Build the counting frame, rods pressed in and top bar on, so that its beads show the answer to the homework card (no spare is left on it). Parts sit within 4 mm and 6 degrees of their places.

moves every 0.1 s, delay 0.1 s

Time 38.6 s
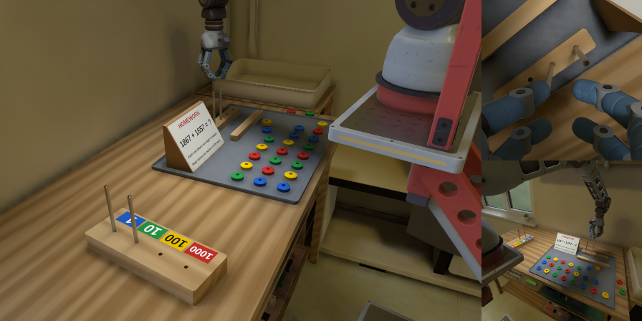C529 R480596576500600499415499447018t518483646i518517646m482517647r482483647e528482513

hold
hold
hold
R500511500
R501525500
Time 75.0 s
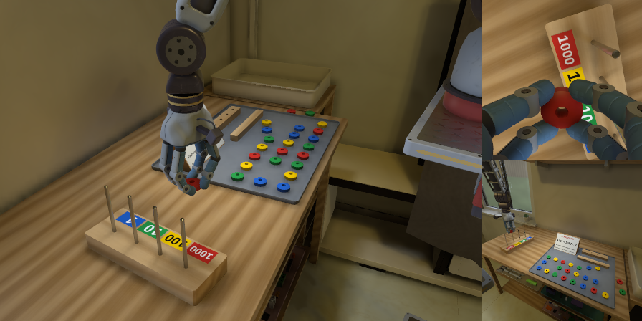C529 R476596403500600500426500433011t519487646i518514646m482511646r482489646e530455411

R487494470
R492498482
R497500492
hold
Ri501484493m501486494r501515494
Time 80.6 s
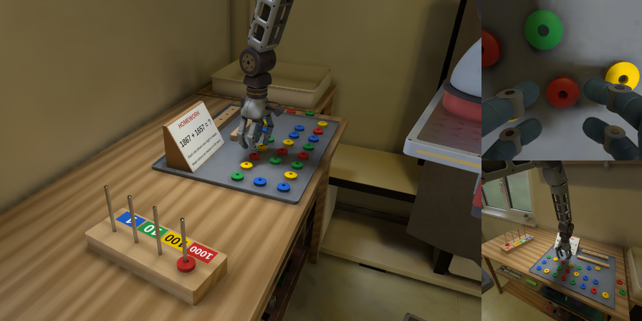C529 R512630514500600499439499421036t518474646i518526646m482526646r482474647e542482488

R499509500t500501500i500499500m500499500r500502500
R499518500t500504500i500495500m500495500r500505500
R499522500t500504500
R500518500t500504500i500495500m500495500r500505500
R500513500t500504500i500495500m500495500r500505500
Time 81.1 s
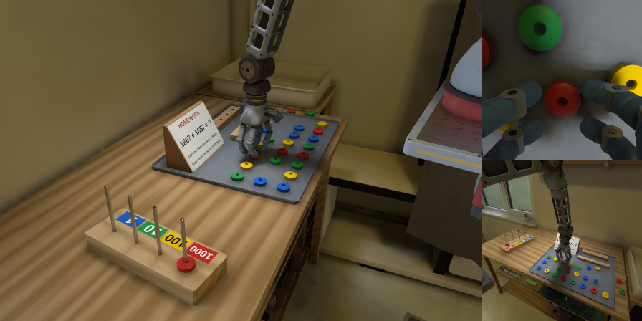C529 R512636514500600500439500421029t518478646i518523646m482523646r482478647e540487489

R500507500t500504500i500495500m500495500r500505500
R500503500t500504500i500495500m500495500r500505500
Rt500504500i500495500m500495500r500505500
Rt500504500i500495500m500495500r500505500
R500499499t500504500i500495500m500495500r500505500
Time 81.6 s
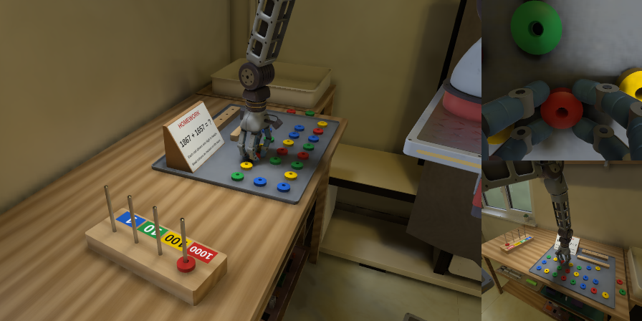C529 R512640514500600500438500421017t518483646i518516647m482516646r482484647e540490489

R499491498t501500500i500499500m500499500r500501500
R498482494t500504498i500493497m500494497r500507497
R494478482t500508496i500487494m500488494r500514494
R489478468t500511496i500483493m500484493r500518492
R485479457m500486494
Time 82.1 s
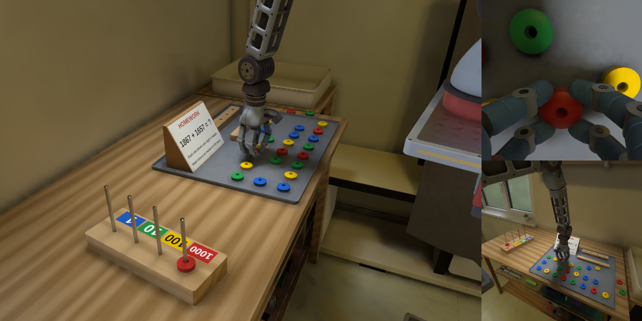C529 R511634511500600500438500421011t519486646i518513646m482512646r482487646e539484487

R484479453t500508497i500485494r500516493
R484480450
R484480450
R483481450
R483481450
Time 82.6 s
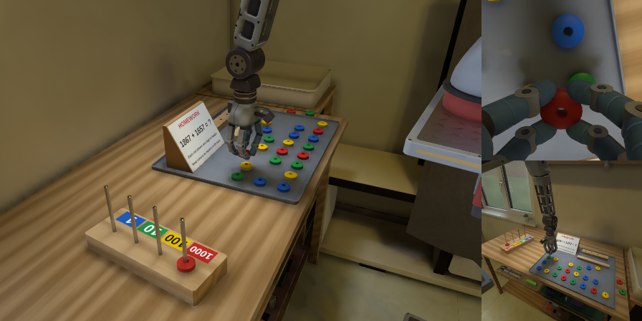C529 R503623486500600500438500421008t519488645i518512646m482511645r482487646e532472469

R483482449
R483483449
R483483450
R484483450
R483483449
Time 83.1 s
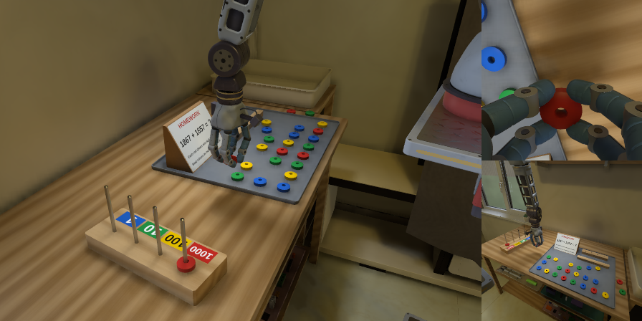C529 R493614459500600500438500421008t519488646i518512646m482511645r482487646e528463448

R483484449
R483484449t498508496i501486494m501488495r501516493
R483484449
R483484449
R482484449500500500500
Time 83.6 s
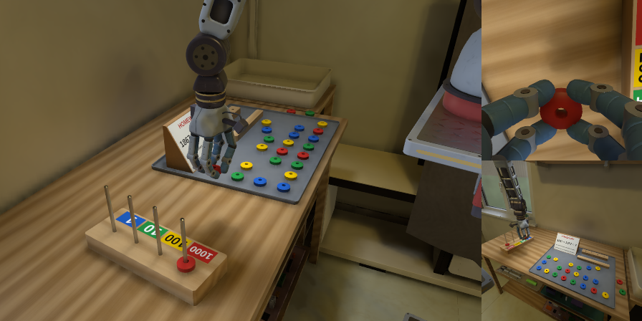C529 R485605432500600500438500421009t519487645i518512646m482511645r482488646e528458428

R483485449
R483486449
R483486450
R483487452
R487490461
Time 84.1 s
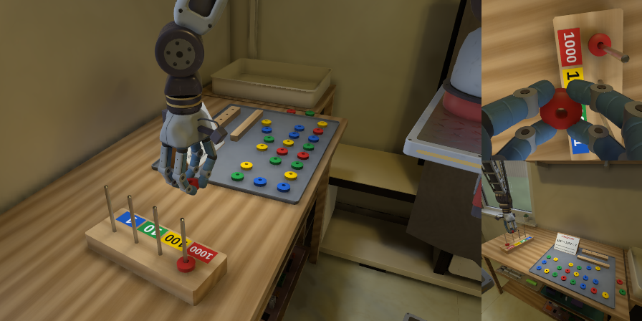C529 R475597404500600500438500421009t519487645i518512646m482512645r482488646e529456410

R491493472
R495497486
R498499495i501486494m501487495r501516493
Ri501486494m501487495r501516493
Ri501486494m501487495r501516493
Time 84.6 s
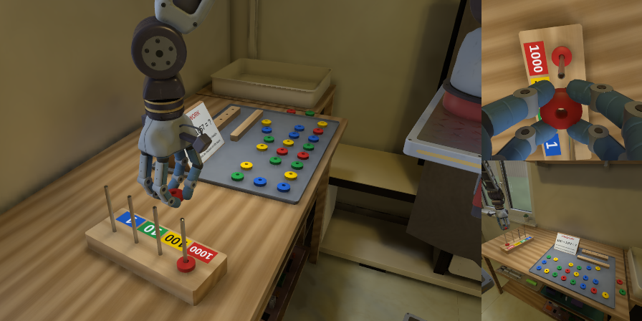C529 R471593392500600500438500421009t519487645i518512646m482512645r482488646e530457403

R501502500i501486494m501487495r501516493
R506510495i501486494m501487495r501516493
R511518491i501486494m501487495r501516493
R509518493t499508497i501486494m501487495r501516493
R503515498i501486494m502487495r501516493
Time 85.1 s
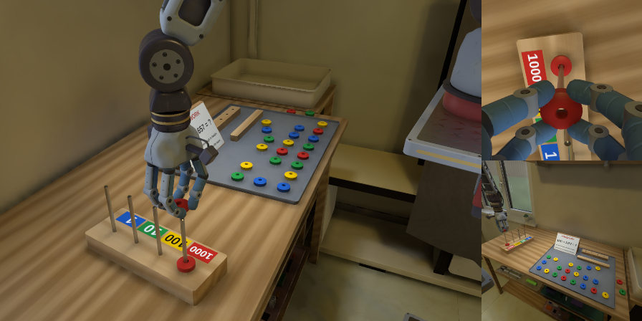C529 R474597390500600500439500421009t519487645i518512646m482512646r482488646e529459401

R500514500i502486494m502487495r502516493
R500512500i502486494m502487495r502516493
R500506500i502486494m502487495r502516493
Ri502486494m502487495r502516493
Ri502486494m502487495r502516493
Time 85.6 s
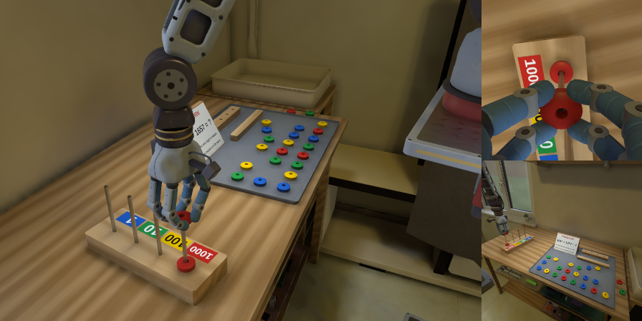C529 R474604389500600500438500421009t519487645i518512646m482512646r482488646e527463400

Ri502486494m502487495r502516493
R500503500t499506497i501489495m501490496r501512494
R500520500t500502500i500496499m500497499r500504499
R500539500t500499500i500501500m500501500r500499500
R500550500
R500549500t500499500i500501500m500501500
R500534500t500499500m500501500r500500499
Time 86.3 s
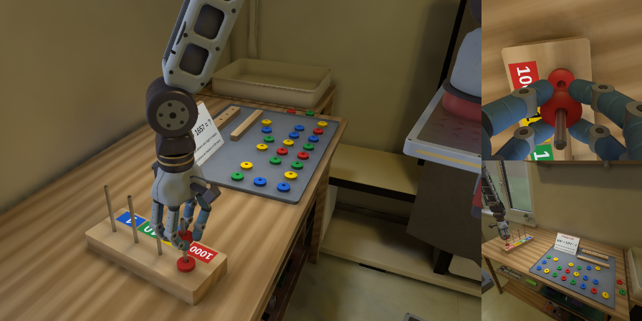C529 R474618389500600500438500421012t519486646i518514646m482513646r482486647e521473399

R500514500t500497500i500502500m500503500r500498500
R500491500t499492500i500508500m500508500r500492500
R500475500t499488500i500513499m500513500r500487499
R501459500t500492501i500511500m500510501r500489500
R501451502i500506500m500505500r500495500
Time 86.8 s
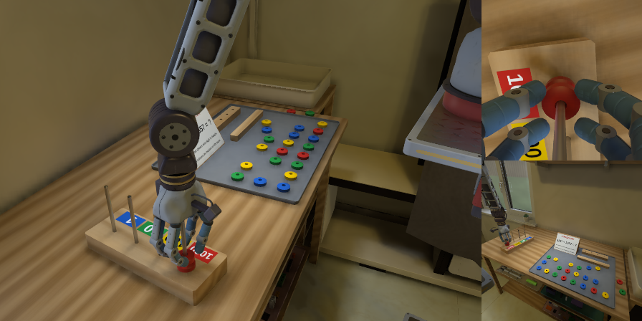C529 R474622389500600500438500421027t518478646i518521646m482521646r482479646e520476399

R505451511i500501500
R510458522
R516472535
R520485544
R522497549
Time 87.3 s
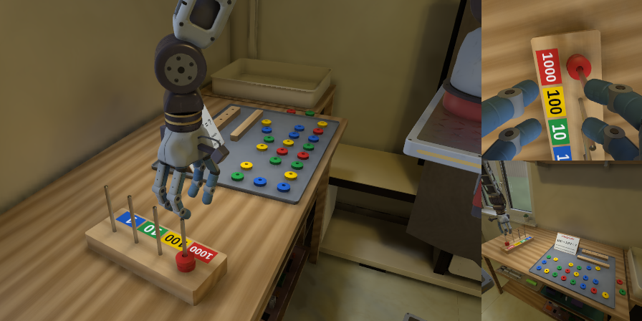C529 R478599398499600500438499421036t519474647i518526646m482525646r482474646e529457406

R522503549
R522508549
R522509548
R522511548
R522512548
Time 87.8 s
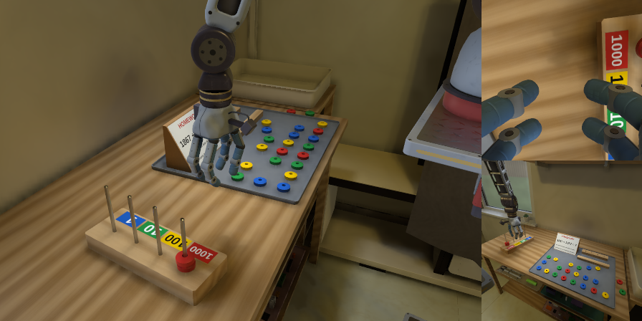C529 R489600421500600500438500421036t519474647i518526646m482525646r482474646e531453423

R522514548
R522514548
R522514548
R521514547
R521514547
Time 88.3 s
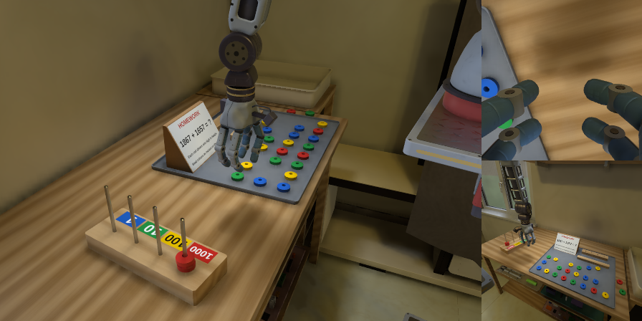C529 R502608450500600500438500421036t519474647i518526646m482525646r482474646e531456442

R522514548
R522514548
R522513548
R522513548
R521513548
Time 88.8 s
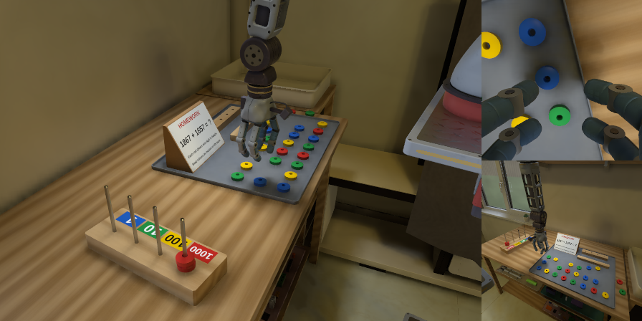C529 R513615475500600500438500421036t519474647i518526646m482525646r482474646e536461463

R521514547
R521514548
R522514548
R521514548500500500500
R521515546
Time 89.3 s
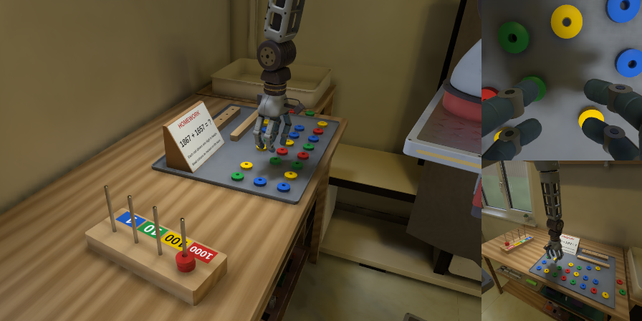C529 R525623501500600500438500421036t519474647i518526646m482525646r482474646e545469483

R520515543
R516513534
R511510524
R505505513
R502502505
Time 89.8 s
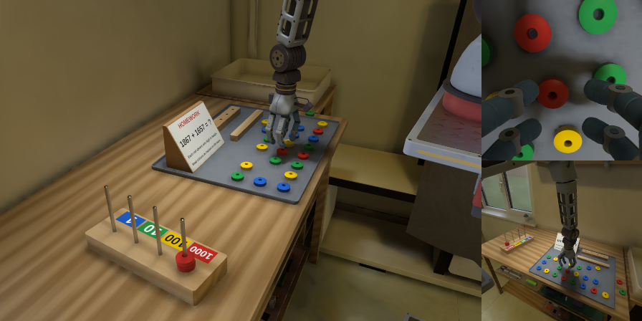C529 R534630521500600499438499421036t519474647i518526646m482525646r482474646e553477497

hold
hold
R500510500t500502499m500499500r500501500
R499519501t500506499i500496500m500496500r500504500
R499522502t500505500
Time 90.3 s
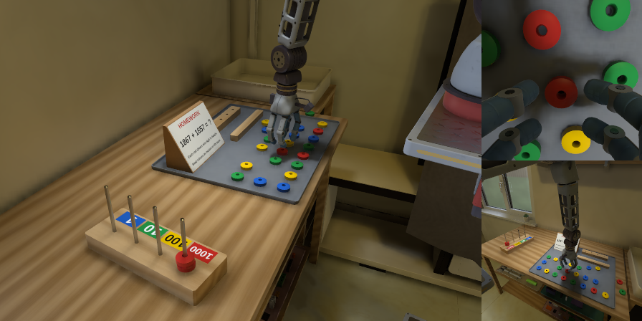C529 R534632522500600500439500421036t519474647i518526646m482525646r482474646e554479498

R500518501t500504500m500496500r500504500
R500513500t500504500i500496500m500496500r500504500
R500508500t500504500i500496500m500496500r500504500
Rt500504500m500496500r500504500
R500501500t500504500i500496500m500496500r500504500
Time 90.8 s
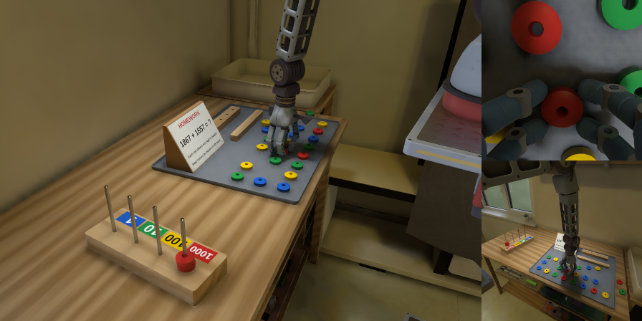C529 R534640522500600500439500421023t519482646i518521646m482520646r482480646e552487500

Rt500504500i500496500m500496500r500504500
R500499500t500504500m500496500r500504500
R499491498t500504500i500496500m500496500r500504500
R497482494t500499500i500496500m500501500r500504500
R491478481t500501500i500499500m500499500r500501500
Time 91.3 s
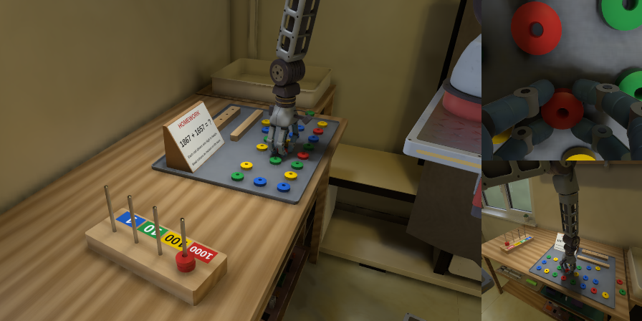C529 R534639522500600500438500421014t519487647i518516646m482515647r482485647e552486500

R485479468t500505498i500494497m500492497r500507497
R479480458t500510496i500488495m500485495r500513495
R478481454t500511495i500484493m500483493r500516493
R477481451m500486494
R476482451t499509496
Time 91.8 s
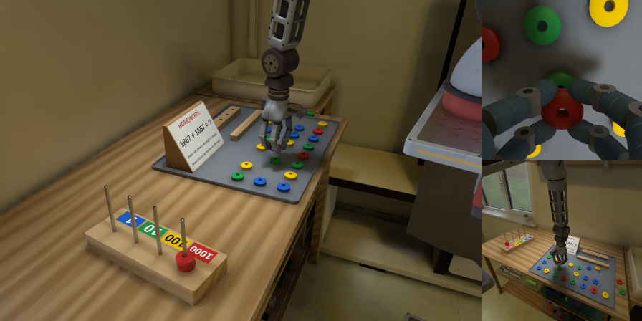C529 R526628505500600500438500421008t519489646i518514645m482512646r482487646e545474487

R476482451i500487495
R477483451
R477483450
R476483450
R476484451
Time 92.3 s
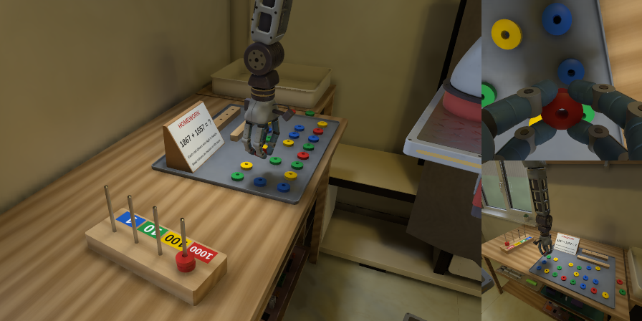C529 R513619479500600500438500421007t519490645i518513645m482512645r482487646e535464466

R476484451
R476485451
R476484450
R476485450
R476485450
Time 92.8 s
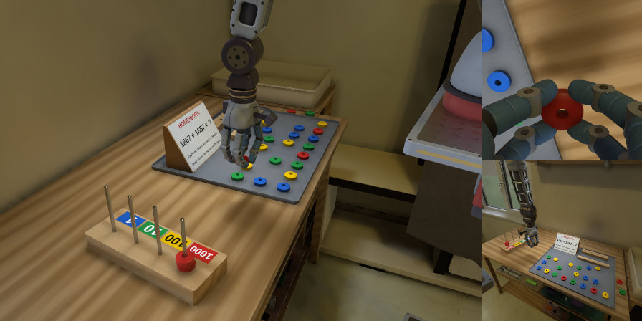C529 R500610452500600500438500421008t519490645i518513645m482512646r482488646e530458444

R475486451
R475486451500500500500
R476485450
R476486450
R475486450
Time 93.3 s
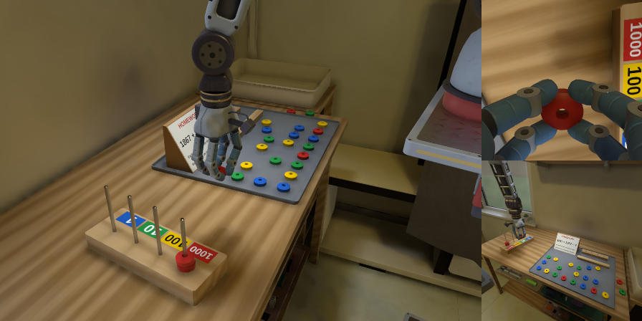C529 R488602425500600501438500421008t519490645i518513645m482512646r482488646e530455424

R475487450
R476487450
R477489453
R482491462
R487494473
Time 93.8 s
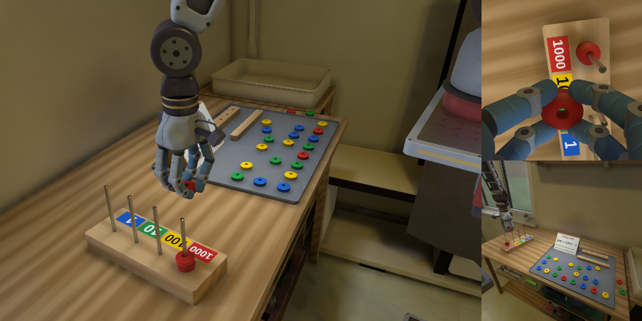C529 R475595399500600500439500421008t519490645i518513645m482512646r482488646e530456407

R493497486
hold
hold
R500500500
R501501499
R506510495
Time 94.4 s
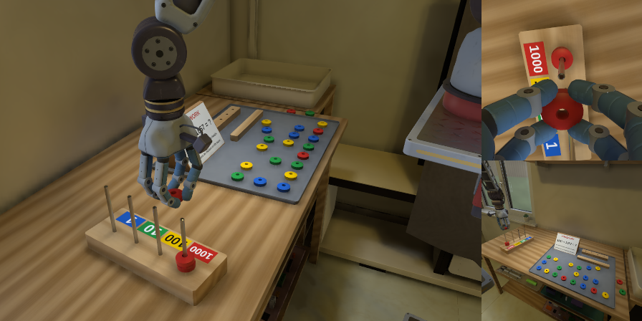C529 R471594392500600500438500421008t519490645i518513645m482512646r482488646e530457403

R511519492
R509520494
R503515498
R500513500
R500511500
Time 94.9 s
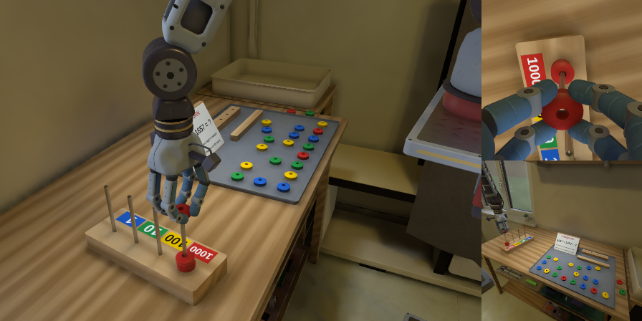C529 R475601389500600500438500421008t519490645i518513645m482512646r482488646e528461401

R500507500
hold
R500500500
Ri501487495m501486494r501514494
R500503500t499506498i501490496m501489496r501510496
R500517500t500502499i500497499m500496499r500504499
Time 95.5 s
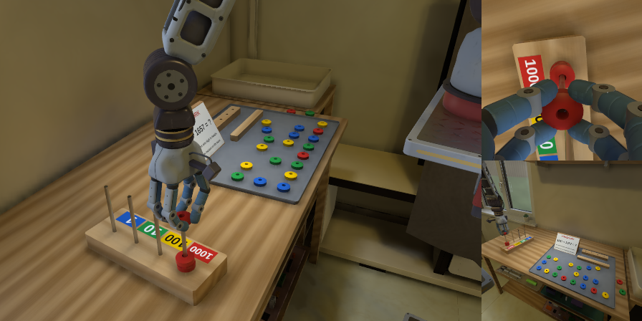C529 R474604389500600500439500421008t519490645i518513645m482512646r482488646e526463401

R500532500t500500499i500501500m500501500r500499500
R500541500t500499500
R500540500i500501500m500501500
R500528500t500499500r500499500
R500512500t499498500i500503500m500502500r500497500
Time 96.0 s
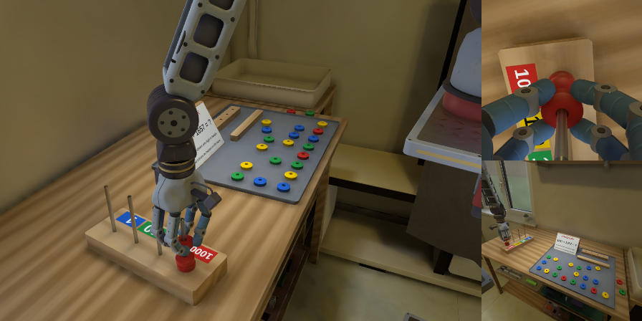C529 R474620389500600500438500421012t520487646i518515646m482515646r482486646e521475399

R500491500t499492500i500508500m500507500r500492500
R500474500t499486500i500512500m500512499r500488500
R501458502i500509501m500511500r500491501
R502452507t500494500i500504500m500506500
R505455519i500501501
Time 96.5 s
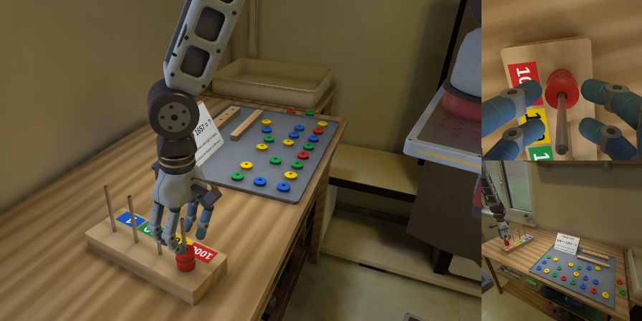C529 R475613389500600500439500421035t519475646i518525646m482524646r482476646e523469400

R508465531
R512482543
R514496549
R515506552
R515510551
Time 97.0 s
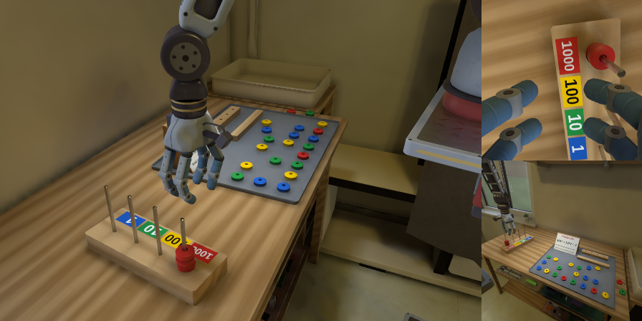C529 R479599407500600500438500421037t519473646i518526647m482526646r482474647e529455412

R515514551
R514517551
R514518550
R514518550
R514518550
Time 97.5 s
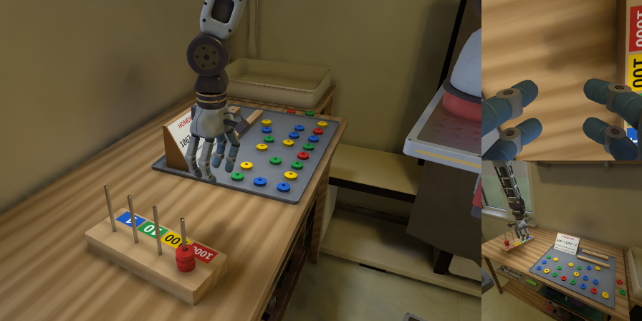C529 R487606434500600500439500421037t519473646i518526647m482526646r482474647e528458430

R514519550
R514519549
R514518549
R514519549
R514519549
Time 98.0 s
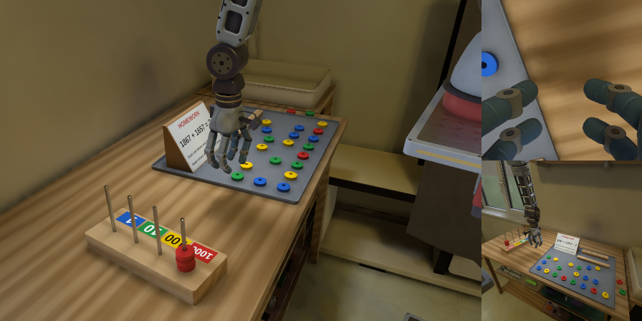C529 R495616461500600500439500421037t519473646i518526647m482526646r482474647e528465450

R513519550
R514519550
R513518549
R513517546
R511513537
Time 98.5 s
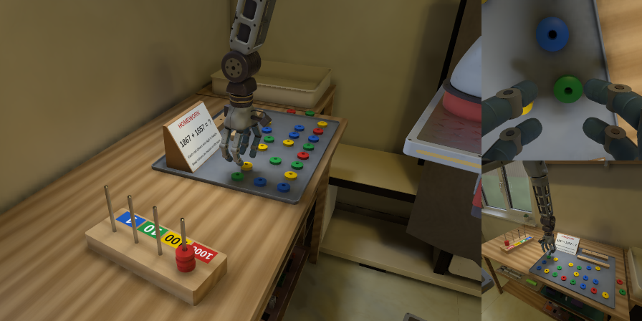C529 R502626487500600500439500421037t519473646i518526647m482526646r482474647e532475470

R508509526
R504505513
hold
hold
hold
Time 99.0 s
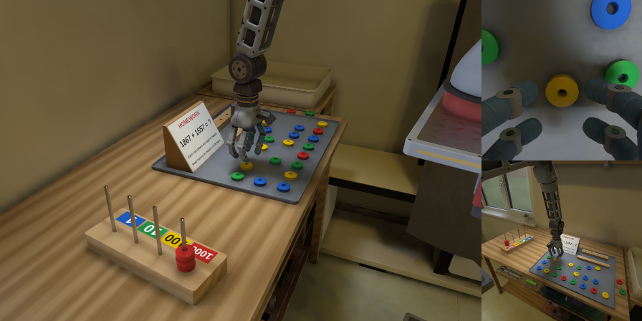C529 R505630499500600500439500421037t519473646i518526647m482526646r482474647e535480478

R500509500t500502501i500496500m500498501r500504500
R500519500t500504501i500494500m500496501r500506500
R500522500t500504500m500496500
R500518500t500506500i500494500m500494500r500506500
R500513500t500506500i500494500m500494500r500506500
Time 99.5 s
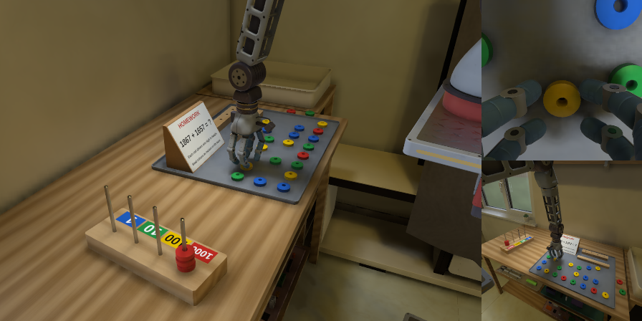C529 R505637499500600500438500421029t519477647i518522647m482523647r482479647e533485479

R500508500i500494500m500495500r500506500
Rt500505500i500494500m500494500r500506500
Rt500506500i500494500m500494500r500506500
Ri500499500m500495500r500501500
R500499500t500506500i500500499m500494500r500500499
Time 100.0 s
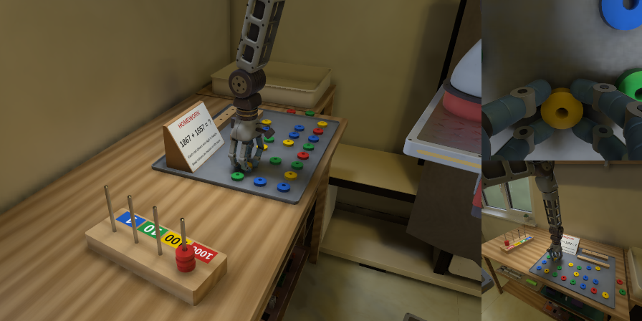C529 R505640499500600500438500421014t519485647i518515647m482515647r482486647e533489480

R499492499t499503498i500493497m500495497r500507497
R498483495t499507496i500485494m500489495r500515494
R493478484t499510494i500479491m500484492r500520491
R486477473t500511495i500481492m500484493r500519492
R482477463r500517493
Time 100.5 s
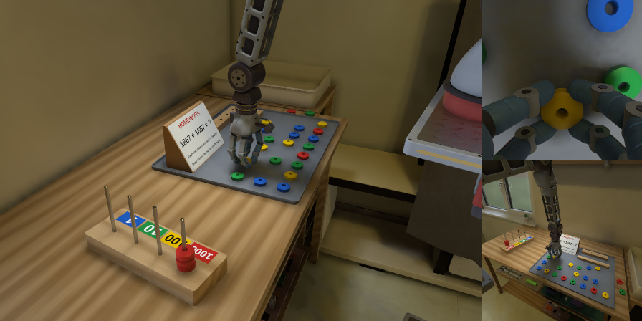C529 R505635498500600500438500421010t518487646i518513646m482513646r482487646e533483477

R480476459i500483493
R479477456
R478478455
R478479455
R478479456
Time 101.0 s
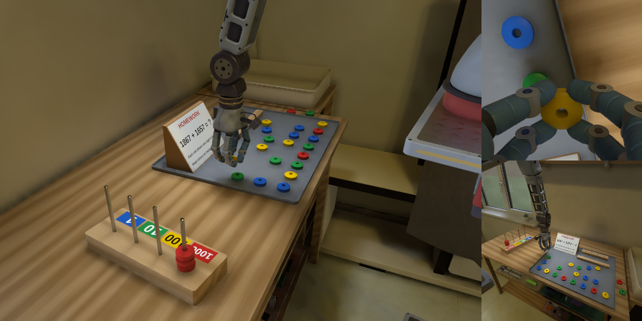C529 R493622475500600501438500421008t519489646i518512646m482512646r482488646e528472459

R479480456
R478480455
R478480455
R477480455
R478481455
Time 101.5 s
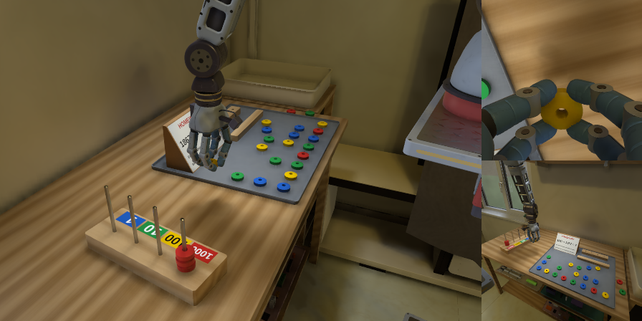C529 R482611451500600501438500421007t519489646i518512646m482511646r482488646e525465441

R478481455
R478482455
R478483455
R477483455
R477483455
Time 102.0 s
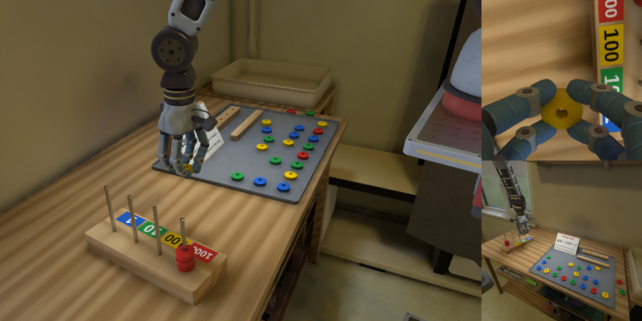C529 R470601427500600500439500421008t519489646i518512646m482512646r482488646e525461424

R478485455
R479487457
R482492465
R487496475
R494499487
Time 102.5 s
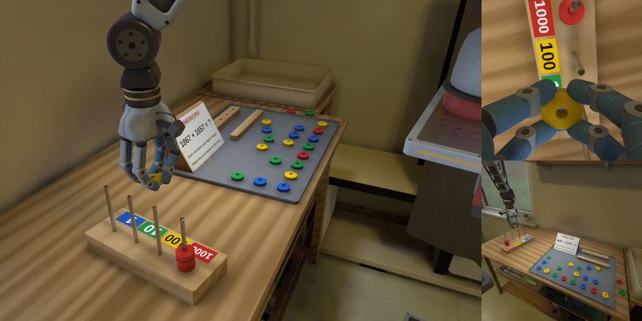C529 R459594404500600500439500421008t519489646i518512646m482512646r482488646e525463411

hold
R500500500
hold
R501501499
R506509495
R511517491
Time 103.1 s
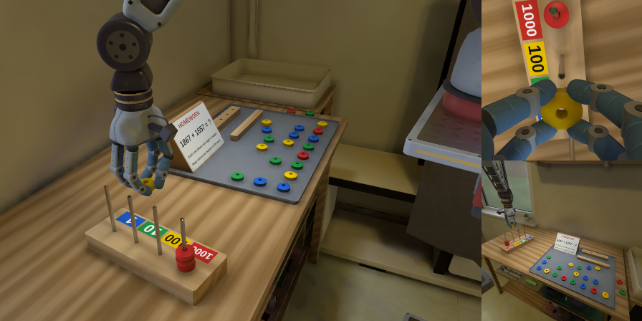C529 R457594400500600500439500421008t519489646i518512646m482512646r482488646e524464409

R508519493
R503516497
R500514500
R500511500
R500507501
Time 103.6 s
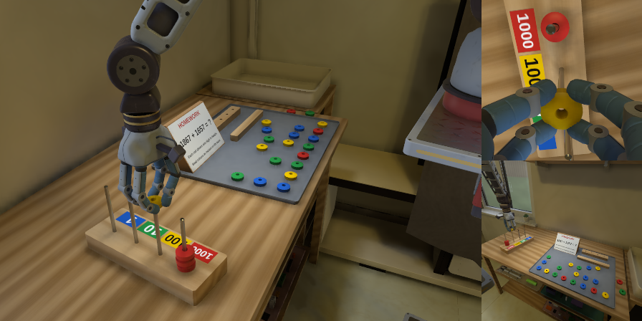C529 R460602398500600500439500421008t519489646i518512646m482512646r482488646e522468407

hold
R500500500
hold
R500503500t499507497i501487495m501490496r501514495
R500520500t500502499i500495499m500496499r500505499
R500539500t500499500i500501500m500501500r500499500
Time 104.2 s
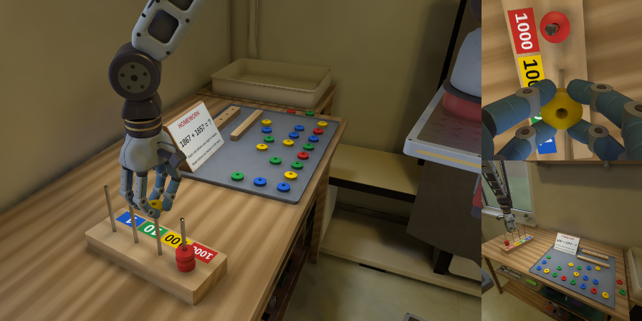C529 R461604398500600500439500421008t519489646i518512646m482512646r482488646e522470407

R500551500
R500550500
R500535500t500499500i500501500m500501500r500500499
R500514500t500497500i500502500m500503500r500497500
R500490500t499492500i500507500m500507500r500492500
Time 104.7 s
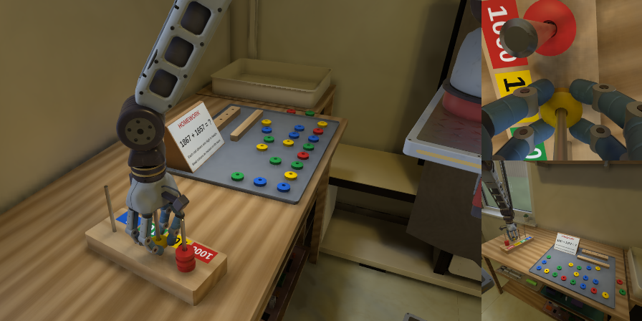C529 R460626398500600500439500421012t520487646i518515647m482514646r482486647e515487406

R500472500t499487500i500512499m500512500r500488500
R501456501t499490500
R502448503t500495500i500506500m500506500r500495500
R506450514
R511458526
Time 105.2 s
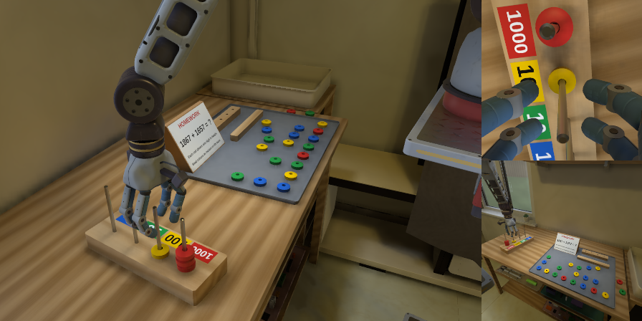C529 R461610398499600500439500421036t519474646i518526646m482526646r482474647e520474407

R517474539
R522488547
R523500552
R523505552
R523510552
